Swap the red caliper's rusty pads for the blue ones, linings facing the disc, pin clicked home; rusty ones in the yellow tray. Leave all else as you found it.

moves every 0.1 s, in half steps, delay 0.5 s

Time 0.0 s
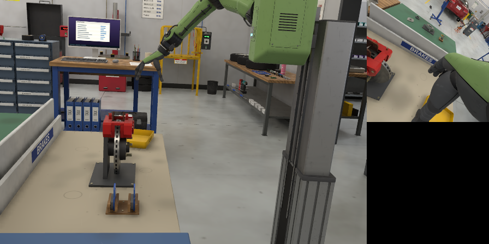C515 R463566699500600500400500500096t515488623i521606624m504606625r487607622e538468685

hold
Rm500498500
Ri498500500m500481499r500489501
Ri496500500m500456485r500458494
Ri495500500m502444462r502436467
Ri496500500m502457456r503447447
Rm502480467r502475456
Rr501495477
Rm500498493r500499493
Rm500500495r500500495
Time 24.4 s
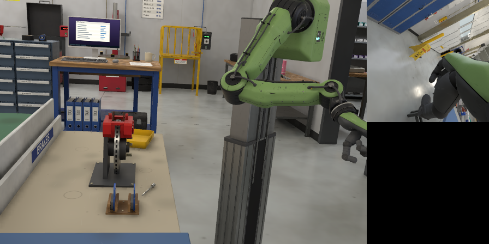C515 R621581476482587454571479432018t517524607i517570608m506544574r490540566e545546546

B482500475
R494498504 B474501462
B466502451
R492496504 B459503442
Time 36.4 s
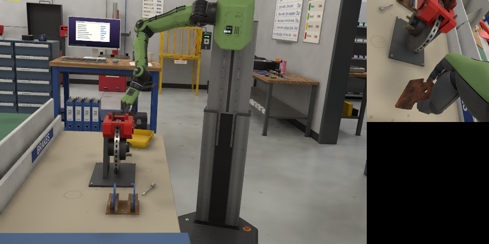C515 R436621718491598520462515409027t516518624i515575625m506545563r490542556e449510774

R502514596484484494500
R508512582486486496500
R512510564488488500500
R511508538492492502500
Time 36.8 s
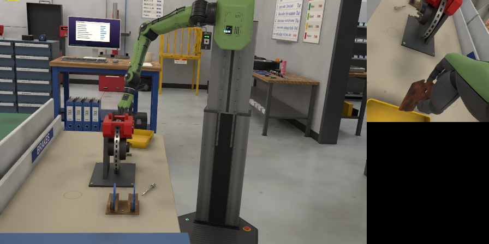C515 R432630739503599512475512404027t516518624i515575625m506545563r490542556e456514782

R506502514496498502500
R502498502
hold
hold
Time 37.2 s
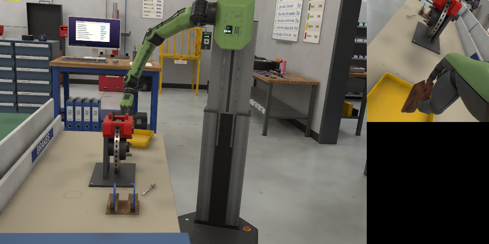C515 R433633757505600502486502401027t515518624i515575625m506545563r490542556e463521788

R498520500502500512500
R494542500501500522500
R496554498501500526500
R498558498503500526500
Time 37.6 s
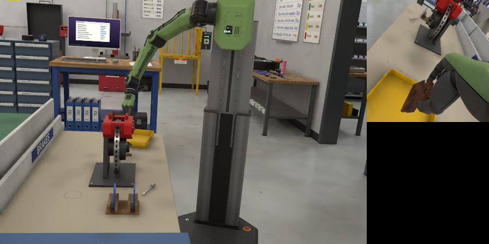C515 R434633759505600500487500401027t515518624i515575625m506545563r490542556e465522788

R502554498503500522500
R504542498504500516500
R514524498
R524512497500500500500
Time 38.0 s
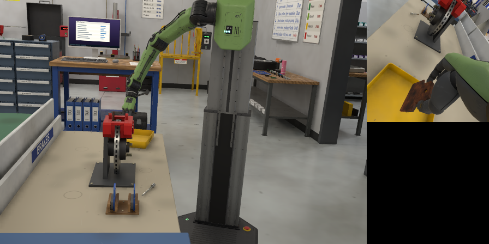C515 R433641759492600501487500401027t515518624i515575625m506545563r490542556e470529788

R532506497498500496500
R538504495500500494500
R546512495
R546520495
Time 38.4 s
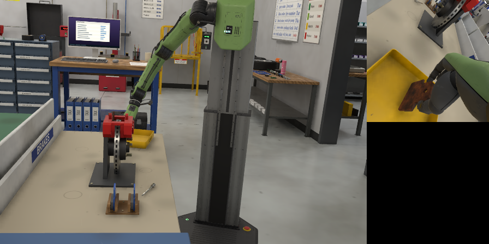C515 R433650759480598503487500401027t515518624i515575625m506545563r490542556e476539785

R542530495500502500500
R538536497500502502500
R530538497500500506500
R522538497500500506500
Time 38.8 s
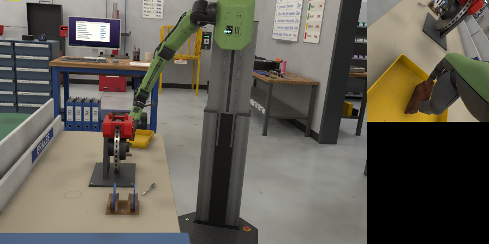C515 R442652758483599503487500401027t515518624i515575625m506545563r490542556e479539787

R516534498502500506500
R512526498502500506500
R506512498
hold
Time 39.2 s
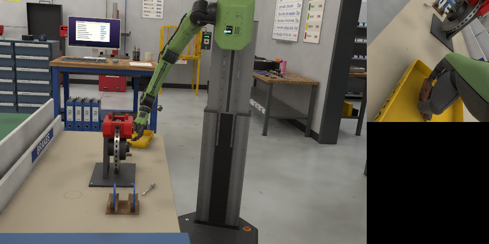C515 R449659757481598502487500401027t515518624i515575625m506545563r490542556e486545785

hold
Rt500514498i502486498r500501499
Rt500505500i501495500r500501500
Rt500499500i500501500r500499500
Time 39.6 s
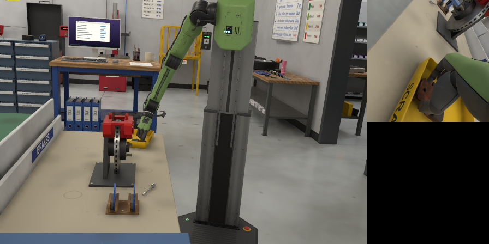C515 R452665756478597503487500401027t515518624i515575625m506545563r490542556e489551780

R500498500t500498500i500502500r500499501
Rt500497500i500503500
R500494500500500498500t500494500i500506500m500500502r500500501
R498470500498500492500t500493500i500508500m500499506r500499505
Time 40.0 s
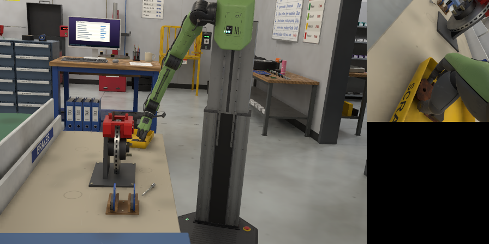C515 R452665756478597503487500401028t515517624i515575625m506545563r490543556e489551780

R496442502498500486500m500498507r500498506
R498426502498500482500m500499507r500498506
R494424496498500480500m500500505r500499505
R483436468502500486500t500499500m500501504
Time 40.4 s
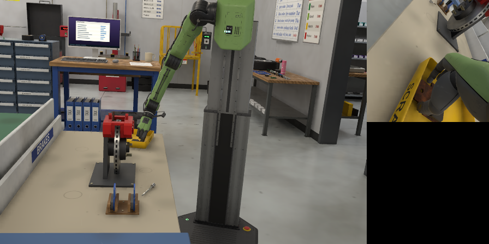C515 R452665757478598503487500401033t515514624i515579625m506545563r490542557e489550781

R469448437508500496500
R468456417512498504500
R474460407510498508500
R482458406508500510500
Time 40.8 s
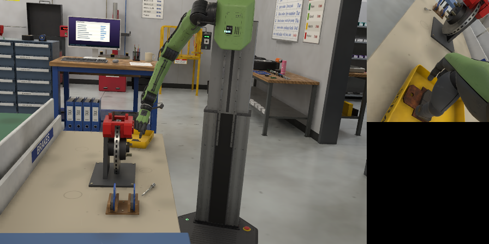C515 R451650756490600502487501401040t515509624i515585625m506543572r490540564e481535792

R486454404508500514500
R492452406508500516500
R496448408506498516500
R498442410504498516500
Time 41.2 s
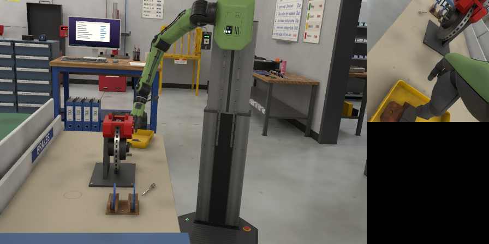C515 R445641743490599509488507401042t515508624i515585625m506544574r490540566e471528790

R502440412502496518500
R504438416500496518500
R506434418500496520500
R504430422500494520500
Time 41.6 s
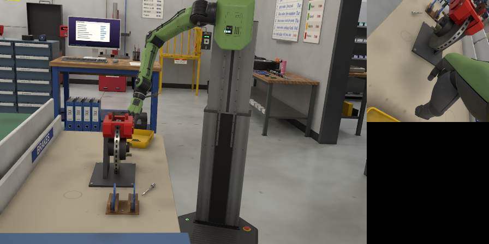C515 R443629720479597515487512402042t515508624i515585625m506544574r490540566e460522783

R504428424497492522500
R500430424497492522500
R498430424495490522500
R494430424495488522500
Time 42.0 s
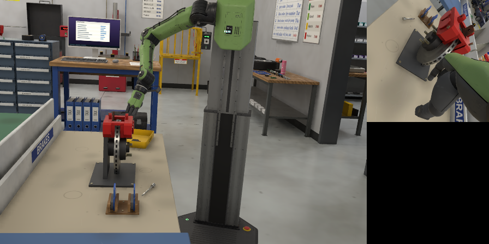C515 R443615702465593515488511401042t515508624i515585625m506544574r490540566e455521776

R490434422495488524500
R484440416493488524500
R480446412493486524500
R474458407493486522500
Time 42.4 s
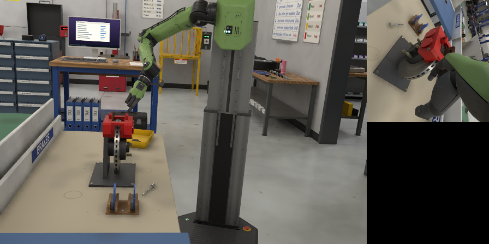C515 R442601687452587511492508401042t515508624i515585625m506544574r490540566e453523771

R472470405494486520500
R474486407496486516500
R478502413496490512500
R486518436498494504500
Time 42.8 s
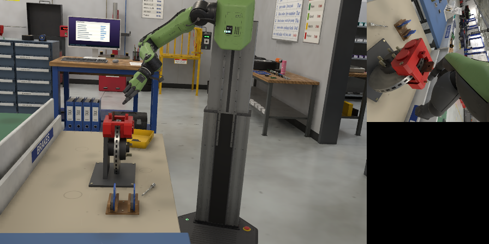C515 R439586668435576501501503400042t515508624i515585625m506544574r490540566e456534763

R491526462
R494518484
R498506498500500500500
hold
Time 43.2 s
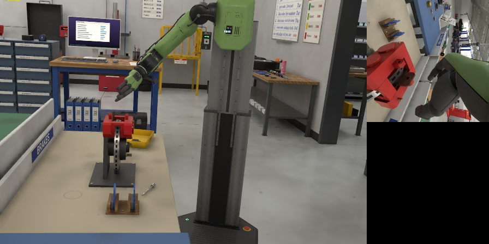C515 R433583648427568493510500400042t515508624i515585625m506544574r490540566e466550748

hold
hold
hold
R500522500500500498500
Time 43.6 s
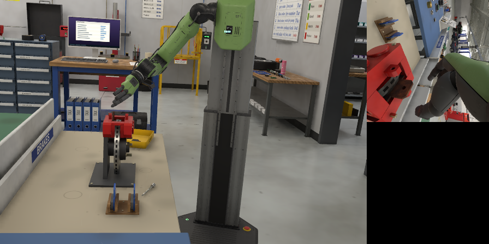C515 R432586642427568492511500401042t515508624i515585625m506544574r490540566e469553743

R500544500500500494500
R500550500500500494500
R500544500500500496500
R500538500502500496500
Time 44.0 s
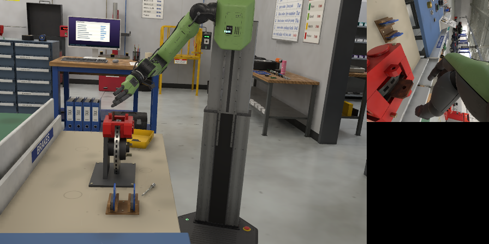C515 R432586642427568492511500401042t515508624i515585625m506544574r490540566e469553743

R502528500
R502516500500500498500
hold
hold
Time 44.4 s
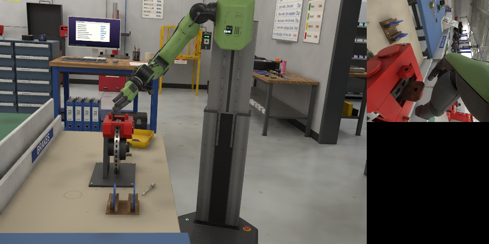C515 R432596642430571492511500401042t515508624i515585625m506544574r490540566e473556742

hold
Rt500505500i500495500
hold
Rt500505500i500495500
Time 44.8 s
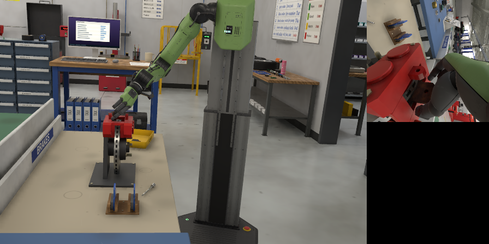C515 R432600642431572492511500401042t515508624i515585625m506544574r490540566e474557741

Rt500504500i500495500
Rt500504500i500495500
Ri500495500
Rt500504500i500495500
Rt500501500i500499500
Rt500507499i501492499m500500499r500501499
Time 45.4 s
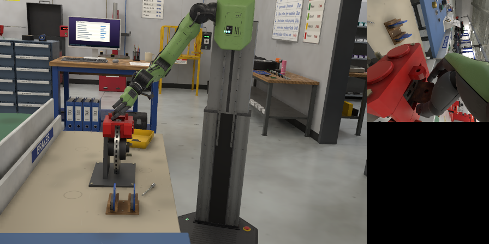C515 R432600642431572492511500401034t515513624i515580625m506544574r490540566e474557741

Rt501514498i502486497m500500497r500500497
Rt501519497i502481496
Rm500500497r500500497
R500492500t501520497i502481496m500500497r500500497
R500480500500500502500m500500497
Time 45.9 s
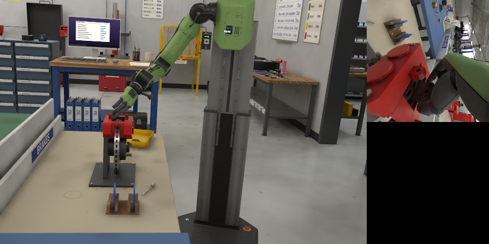C515 R432600642431572492511500401029t515515624i515576625m506544574r490540565e474557741

R502468500m500500497r500500497
R502464500498500504500t501519496m500500497r500501497
R502460500500500504500
R502458500500500506500m500500497r500501498
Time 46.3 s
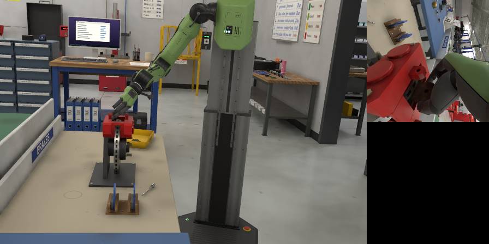C515 R432600642431572493511500401027t515517624i515574625m506544570r490540562e474557741

R502454498
R502450500500500506500
R502438500498500508500m500501498r500501499
R502430502498500508500
